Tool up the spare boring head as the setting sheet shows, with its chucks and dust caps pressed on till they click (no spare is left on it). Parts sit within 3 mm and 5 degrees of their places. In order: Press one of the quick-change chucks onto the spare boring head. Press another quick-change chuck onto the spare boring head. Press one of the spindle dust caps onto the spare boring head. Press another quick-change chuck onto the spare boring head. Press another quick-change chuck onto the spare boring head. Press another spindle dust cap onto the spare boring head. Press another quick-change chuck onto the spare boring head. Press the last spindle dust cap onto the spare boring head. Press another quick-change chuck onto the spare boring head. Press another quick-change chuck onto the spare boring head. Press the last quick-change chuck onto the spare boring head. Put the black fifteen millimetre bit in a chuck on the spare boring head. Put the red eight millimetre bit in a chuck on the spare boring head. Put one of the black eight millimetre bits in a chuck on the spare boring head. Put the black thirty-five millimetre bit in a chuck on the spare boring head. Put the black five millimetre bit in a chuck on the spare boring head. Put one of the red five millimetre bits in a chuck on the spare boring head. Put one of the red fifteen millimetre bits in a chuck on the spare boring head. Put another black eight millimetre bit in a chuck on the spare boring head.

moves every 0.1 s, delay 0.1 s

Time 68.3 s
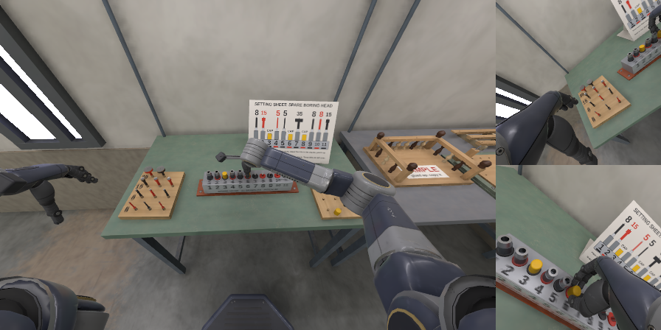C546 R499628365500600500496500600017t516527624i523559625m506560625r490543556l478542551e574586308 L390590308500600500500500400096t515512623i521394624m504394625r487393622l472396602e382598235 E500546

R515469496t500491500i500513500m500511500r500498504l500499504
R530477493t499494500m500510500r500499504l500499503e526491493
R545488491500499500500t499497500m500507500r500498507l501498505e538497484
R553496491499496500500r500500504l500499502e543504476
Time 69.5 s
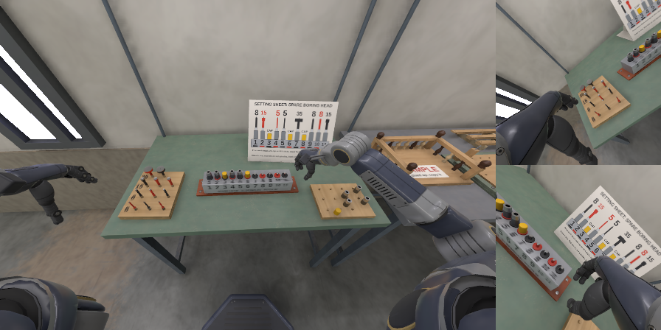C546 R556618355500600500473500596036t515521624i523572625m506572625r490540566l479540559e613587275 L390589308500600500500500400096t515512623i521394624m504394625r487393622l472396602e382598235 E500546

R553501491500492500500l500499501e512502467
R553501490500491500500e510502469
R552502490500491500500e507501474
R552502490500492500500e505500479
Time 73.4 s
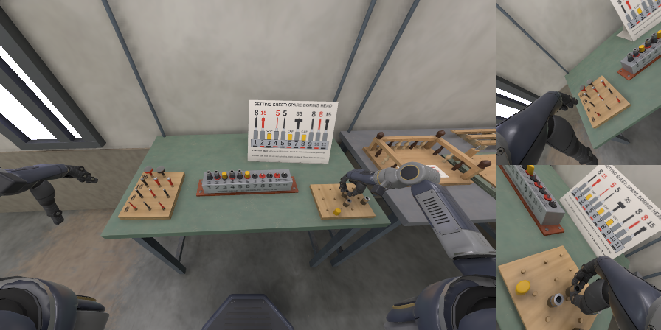C546 R601638347500600500453500588010t516534624i523560625m506559625r490540560l479539555e616597249 L390589309500600500500500400096t515512623i521394624m504394625r487393622l472396602e382598235 E500546

R498463500l500501498e509482505
R491457501500502500500t500510497m500496498r500501498l500501498e510478507
R482456502500504500500t500512497i499494498m500495498e508479509
R468468505500505501500t500513496i499493498r499501499l500501499e504484513
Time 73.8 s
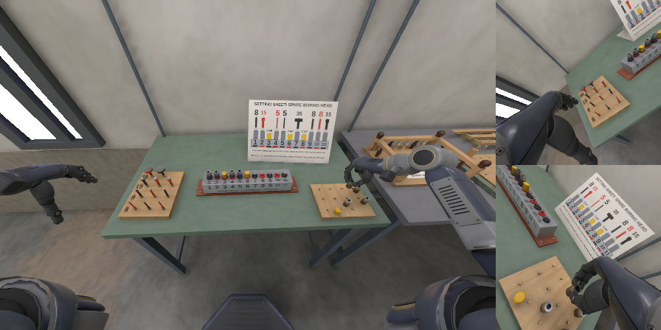C546 R598621348500600500455500589010t516535624i523560625m505559624r490541557l479540552e620590251 L390589308500600500500500400096t515512623i521394624m504394625r487393622l472396602e382598235 E500546

R456481508500507501500t500512496
R451492508500508500500m500494498r499501499l500501499
R450497508500508500500r500502499
R449499508500508500500e493494529
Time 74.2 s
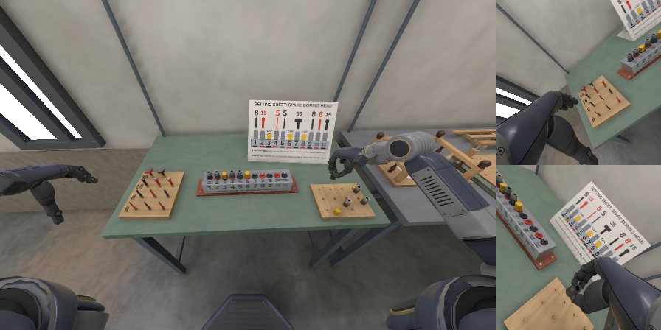C546 R579614351500600500464500593009t516535624i524560625m505559625r490542556l478542551e620585258 L390590309500600500500500400096t515512623i521394624m504394625r487393622l472396602e382598235 E500546

R449499508500507500500e491492533
R449499508500507500500
R449500508500508500500
R449499508500508500500
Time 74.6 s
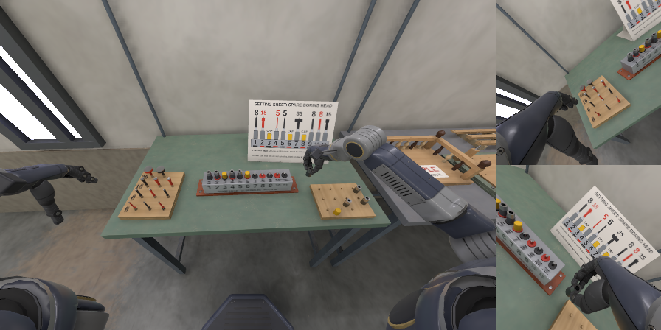C546 R556614356500600500475500597009t516535624i524559625m505559625r490543556l478542551e616583273 L390589308500600500500500400096t515512623i521394624m504394625r487393622l472396602e382598235 E500546

R450499508500508500500e475492540
R450500508500508500500
R449500508500508500500
R450499508501507501500
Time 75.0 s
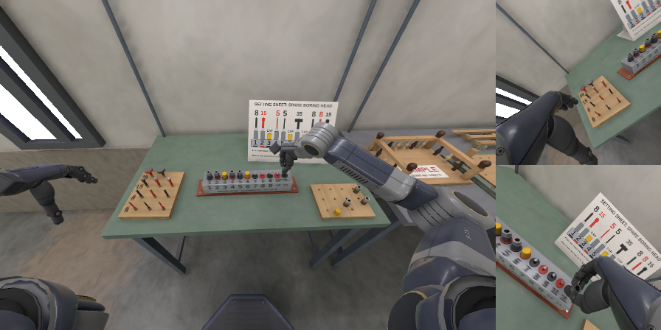C546 R533614360501600499487501599009t516535624i524559625m505559625r490543556l478542551e604580291 L390590308500600500500500400096t515512623i521394624m504394625r487393622l472396602e382598235 E500546

R451499508501507500500e460493532
R457501507e463492526
R466502505e470495518
R478503503
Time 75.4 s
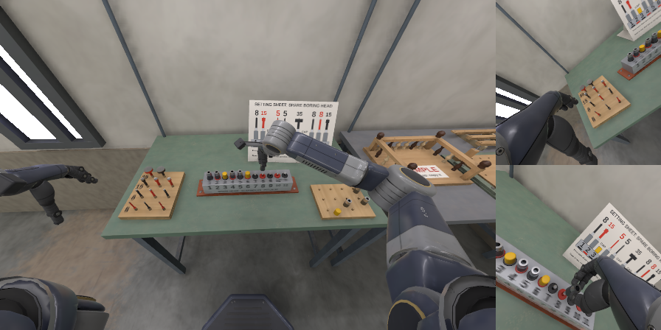C546 R513614364501600500495500600009t516535624i524559625m505559625r490543556l478542551e587578305 L390590308500600500500500400096t515512623i521394624m504394625r487393622l472396602e383598235 E500546

R488504501
R496503500
hold
hold
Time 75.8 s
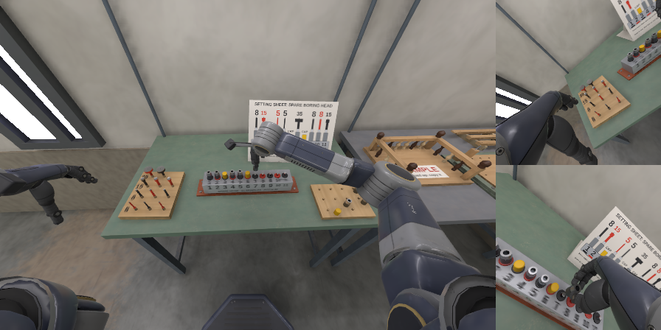C546 R507616365500600500495500600009t516535624i524559625m505559625r490543556l478542551e581578308 L390590308500600500500500400096t515512623i521394624m504394625r487393622l472396602e382598235 E500546

Rt499511497m500494497
hold
hold
hold
R502499498
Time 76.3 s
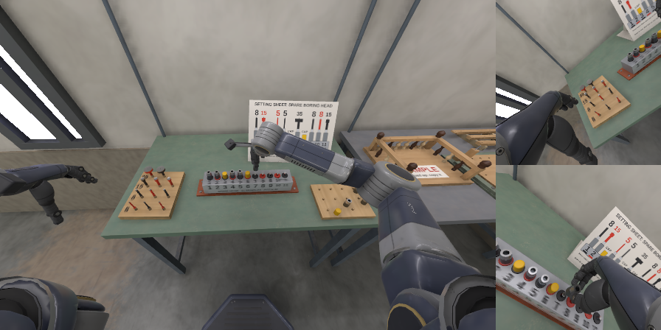C546 R507616365500600500495500600009t515535624i524559625m505559625r490543556l478542551e581578308 L390590308500600500500500400096t515512623i521394624m504394625r487393622l472396602e383598235 E500546

hold
hold
hold
R500506499
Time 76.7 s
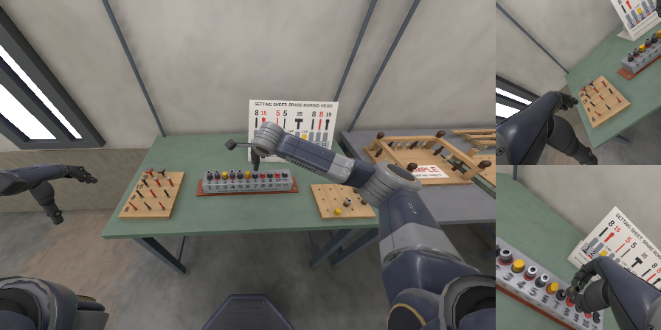C546 R508616365500600500495500600009t515535624i524559625m505559625r490543556l478542551e581578308 L390590308500600500500500400096t515512623i521394624m504394625r487393622l472396602e382598235 E500546

R500513498
R500513498
R501510498
R501508499
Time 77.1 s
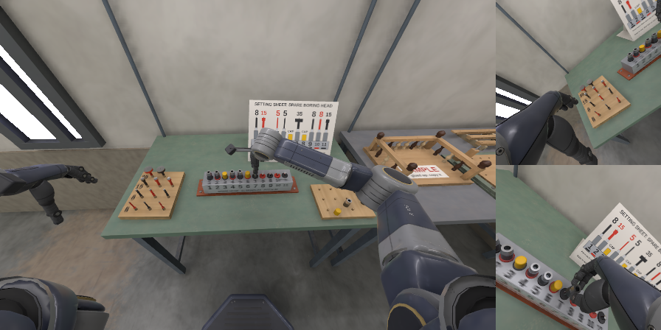C546 R507621364500600500495500600009t515535624i524559625m505559625r490543556l478542551e581580307 L390590308500600500500500400096t515512623i521394624m504394625r487393622l472396602e382598235 E500546

R501508499
R501509499
R501510499
R501511499e500503499
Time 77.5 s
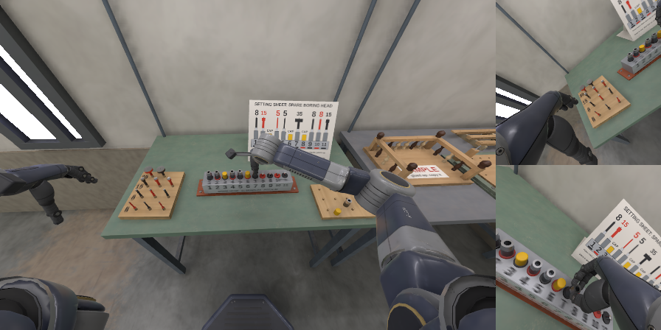C546 R507625364500600500495500600009t515535624i524559625m505559625r490543556l478542551e581583306 L390590308500600500500500400096t515512623i521394624m504394625r487393622l472396602e382598235 E500546

R501511499e500502499
R501510498
hold
Rt501513496i499496499m501496500
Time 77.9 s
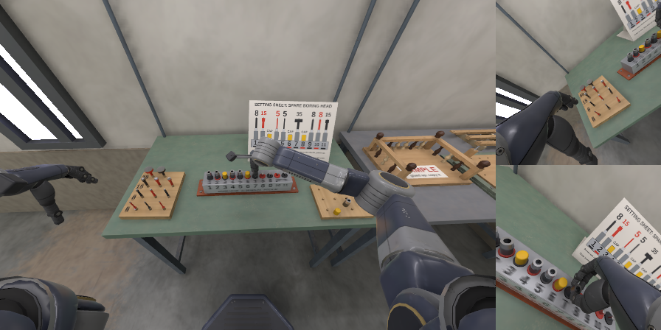C546 R507627365500600502495498600009t514534624i523558624m505558623r490543556l478542551e581584307 L390590309500600500500500400096t515512623i521394624m504394625r487393622l472396602e383598236 E500546

hold
Rt500510497i499497499m500497500
R501504498t500504499i500499500m500499500
R501500499t500499500i500501500m499501500
R501494499t500498500i500502500m500502500
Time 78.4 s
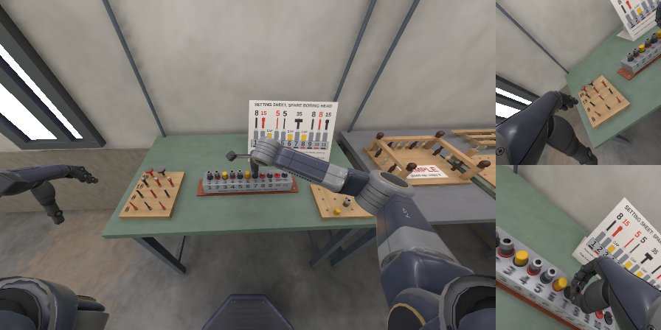C546 R507626365500600501495499600010t514533625i524558625m506558623r490543556l478542551e581583307 L390590309500600500500500400096t515512623i521394624m504394625r487393622l472396602e383598236 E500546

R503487498t500497500i500503500m500504500
R511479494t500496500i500504500m500504500
R521476489t500489500i500513500m500512501r500498504l500499504
R533484484m500510502r500499503l500499503e529495486
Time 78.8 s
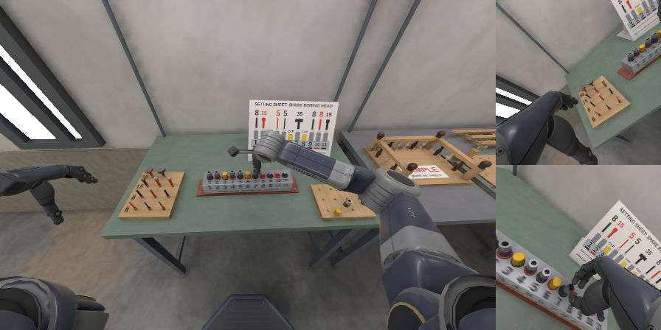C546 R510620363500600500495500600019t514528625i524562625m505563623r490543556l478542551e583582306 L390590308500600500500500400096t515512623i521394624m504394625r487393622l472396602e383598235 E500546

R542494481t501494500m501508502r500498507l501498505e538500477
R546499479r500499504l500500503e538505471
R546501478r500500504l500501503e537507466
R546501478m500501500r500500502l500500502e536506462
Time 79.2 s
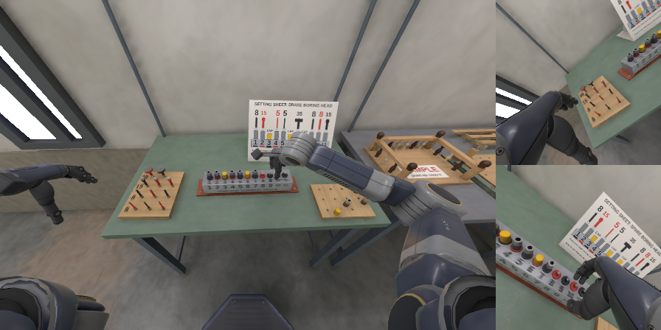C546 R528617355500600501495499600037t515520625i524573625m506573625r490541563l478540556e598581296 L390589308500600500500500400096t515512623i521394624m504394625r487393622l472396602e382598235 E500546

R546502478r500500502e532507459
R546502478r500500502e529506456
R546501478r500500502l501500501e526504453
R547501479r500499501e522502452
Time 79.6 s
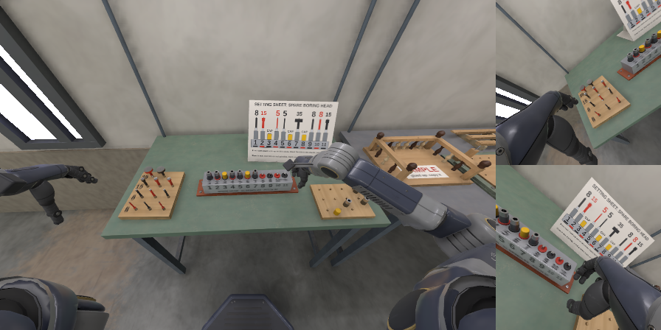C546 R549618345500600501495499600038t515520625i524573625m506573625r490541565l478540558e613585278 L390590308500600500500500400096t515512623i521394624m504394625r487393622l472396602e382598235 E500546

R546502479l500500501e518503450
R546502478500500501500l500499501e513503447
R546502478e508502448
R545504479e504502450
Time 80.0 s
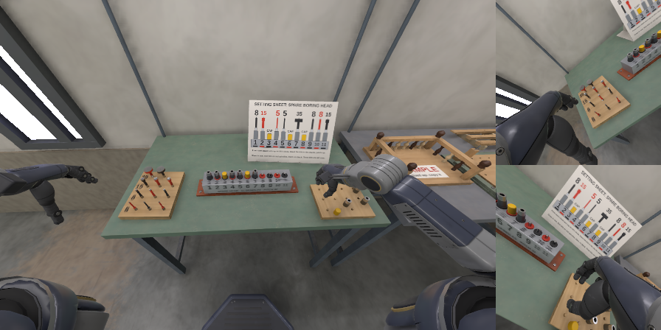C546 R570619336500600500495500600038t515520625i524573625m506573625r490540566l478539559e621586254 L390590308500600500500500400096t515512623i521394624m504394625r487393622l472396602e382598235 E500546

R542509480e499504455
R531519485e495509465
R519527491e493511477
R508525496e493511489
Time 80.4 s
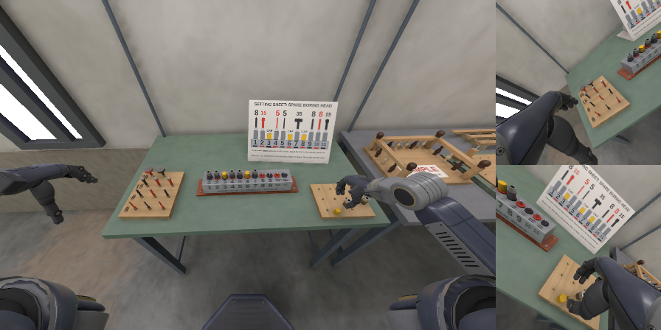C546 R585625329499600500495500600038t515520625i524573625m506573625r490540566l478539559e621589234 L390589309500600500500500400096t515512623i521394624m504394625r487393622l472396602e382598236 E500546

R502517499
R500508499
hold
R500500499
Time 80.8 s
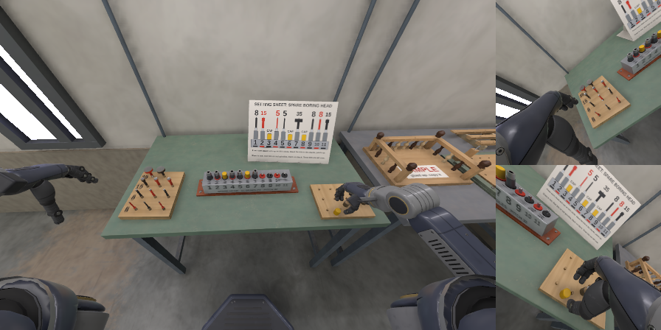C546 R586632328500600500495500600038t515520625i524573625m506573625r490540566l478539559e619592231 L390590309500600500500500400096t515512623i521394624m504394625r487393622l472396602e382598236 E500546

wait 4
R500499499
hold
hold
R500510499t500506500i500497501m500496500
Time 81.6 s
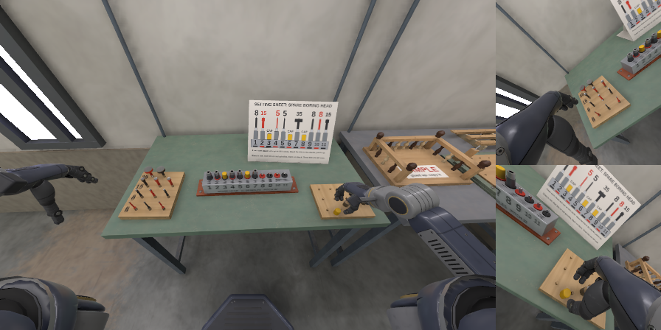C546 R586632328500600500495500600038t515520625i524573625m506573625r490540566l478539559e618593231 L390590309500600500500500400096t515512623i521394624m504394625r487393622l472396602e382598236 E500546

R499521500i500496501m500495500
R500521499t500506500i500496500m500495500
R500516499t500505500i500493500m500495500
R500510499t500505500i500494500m500495500
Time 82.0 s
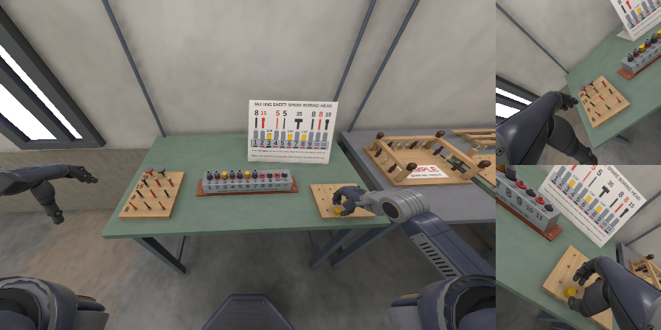C546 R586639329500600500495500600028t515526625i524570626m506569625r490540566l478539559e616596230 L390590309500600500500500400096t515512623i521394624m504394625r487393622l472396602e382598236 E500546

R500506499t500505500i500494500m500495500
Rt500505500i500494500m500495500
Rt500505500i500494500m500495500
Rt500502499i500498499m500499499
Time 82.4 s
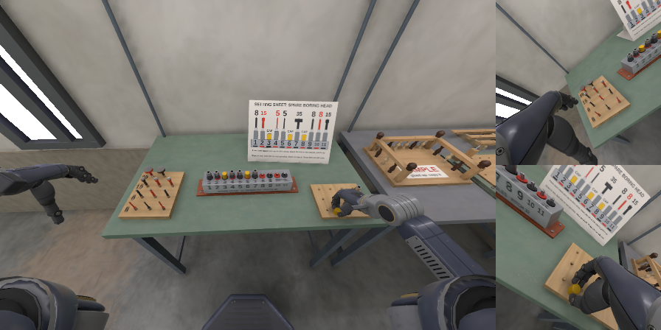C546 R586642329500600500495500600016t515531625i524562626m506563626r490540566l478539559e615598229 L390590309500600500500500400096t515512623i521394624m504394625r487393622l472396602e382598236 E500546

Rt500509497i499496498m500497498r500500499l500500499
Rt501517494i499493497m500494497r500500497l501500497
Rt502522492i498490496m500491496
Rt502520493r500500497l501501497
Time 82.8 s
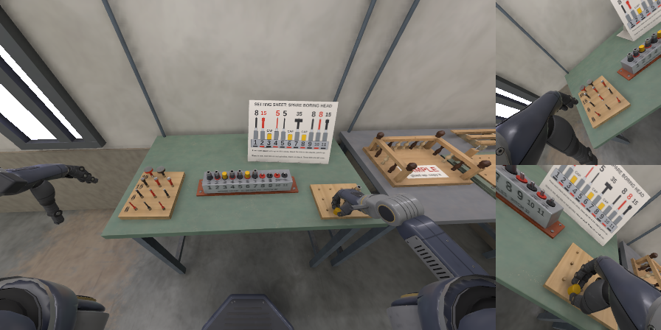C546 R586642329500600500495500600013t515533624i524561625m506562625r490540565l479539558e615598229 L390590309500600500500500400096t515512623i521394624m504394625r487393622l472396602e382598236 E500546

Ri498490497m499490496r500500497
Rr500500497l500500498
Rr500500497l500500498
R500498499
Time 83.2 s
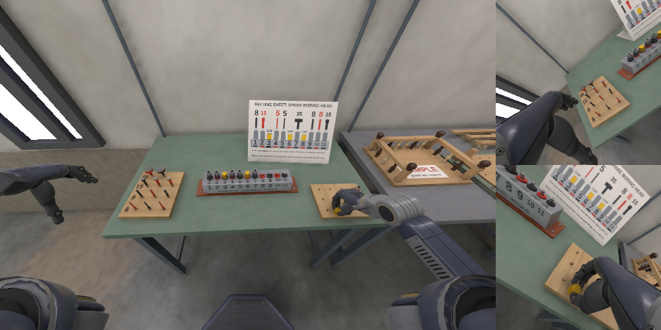C546 R586642329500600500495500600012t515534624i524561625m506561625r490540561l479540555e615598229 L390590309500600500500500400096t515512623i521394624m504394625r487393622l472396602e382598236 E500546

R500492499m500491496r500501497l500501498
R501485499
R500474499e509486505
R499465500r500501499l500501498e511481509
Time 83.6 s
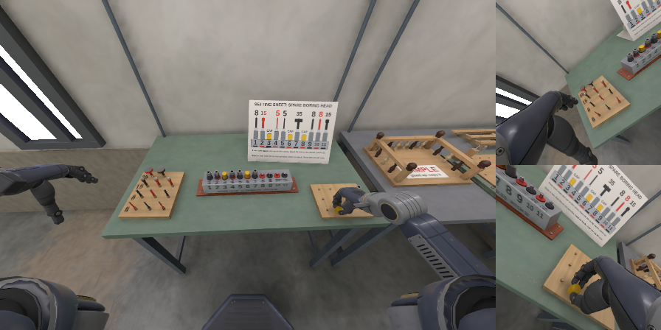C546 R586639329500600500495500600012t515534624i524561625m506561625r490540558l479541553e616596230 L390590309500600500500500400096t515512623i521394624m504394625r487393622l472396602e382598236 E500546

R493459503e512480516
R486458507e511479525
R474467513t503519493r499501499e508483537
R463479518e504488547
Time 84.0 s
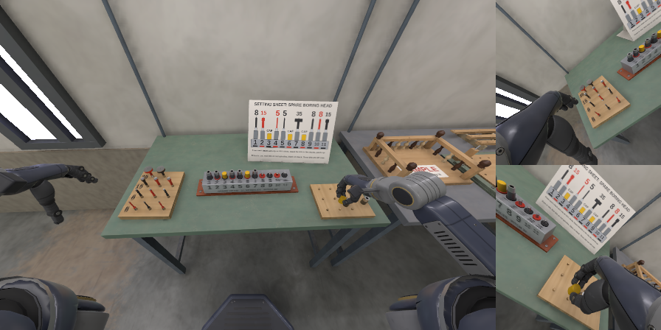C546 R583622330500600500495500600012t515534624i524561625m506561625r490541557l478542551e621588237 L390589309500600500500500400096t515512623i521394624m504394625r487393622l472396602e382598236 E500546

R458490521e498493552
R457497522e492497552
R456500521e486496553
R455500521e483495552
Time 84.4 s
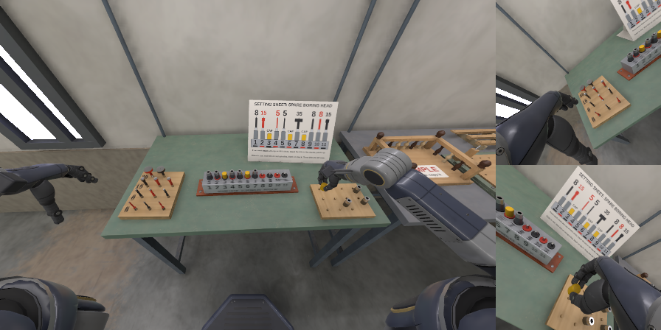C546 R565616340500600500495500600012t516534624i524561626m506561625r490542556l478542551e621584259 L390589309500600500500500400096t515512623i521394624m504394625r487393622l472396602e382598235 E500546

R456499521500500500500
R456499522
R456500522
R456500521e469494541
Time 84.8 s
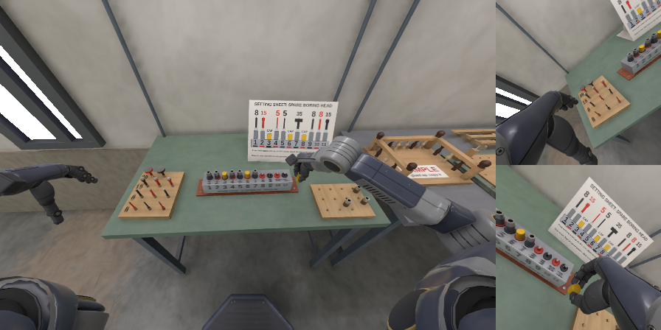C546 R545616350500600499495501600012t516534624i524561626m506561625r490542556l478542551e611582281 L390589308500600500500500400096t515512623i521394624m504394625r487393622l472396602e382598235 E500546

R457500521e466492538
R458500521e464494534
R463501518e467496527
R470502514
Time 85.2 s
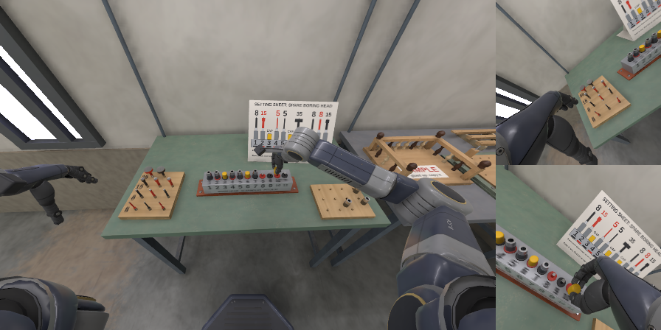C546 R525616360500600499495501600012t516534624i524561626m506561625r490542556l478542551e597579298 L390590308500600500500500400096t515512623i521394624m504394625r487393622l472396602e382598235 E500546

R480503510501500500500
R489504505
hold
R500500499
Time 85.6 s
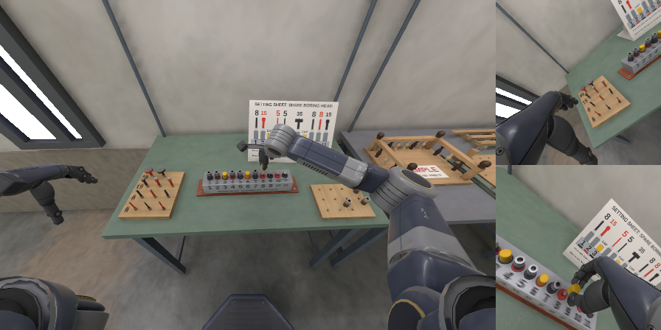C546 R515618365500600500495500600012t516534624i524561626m506561625r490542556l478542551e588579304 L390590308500600500500500400096t515512623i521394624m504394625r487393622l472396602e383598235 E500546

hold
R501500499
hold
Rt501518494i498489496r500501500
R502499499
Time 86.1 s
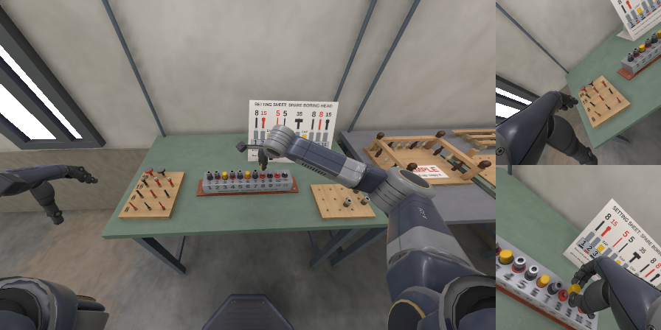C546 R515618365500600500495500600012t516534624i524561626m506561625r490542556l478542551e587579304 L390590308500600500500500400096t515512623i521394624m504394625r487393622l472396602e383598235 E500546

hold
hold
hold
R502506498500500505500
R504513497500500509500
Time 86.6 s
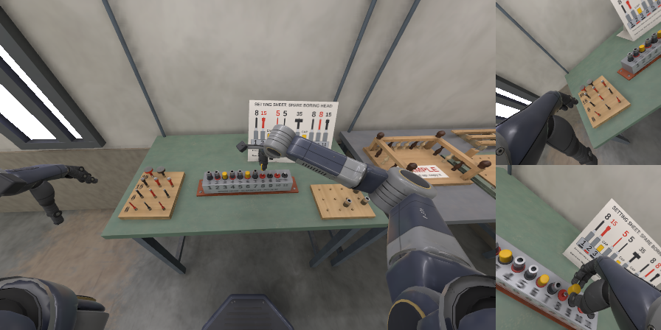C546 R515618365500600500495500600012t515533624i524561625m506561625r490543556l478542551e588579304 L390590308500600500500500400096t515512623i521394624m504394625r487393622l472396602e383598235 E500546

R504513497501500507500
R502510498
R500508499
R500508499
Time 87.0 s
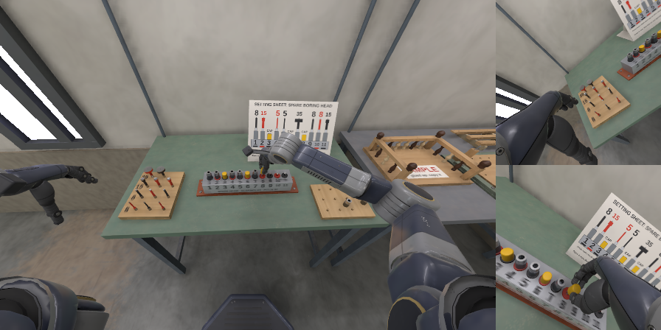C546 R516624365491600501495499600012t515533624i524560625m506561625r490543556l478542551e591585300 L390590308500600500500500400096t515512623i521394624m504394625r487393622l472396602e382598235 E500546

R500509499e500501500
R501510499
R502511499
R502511499
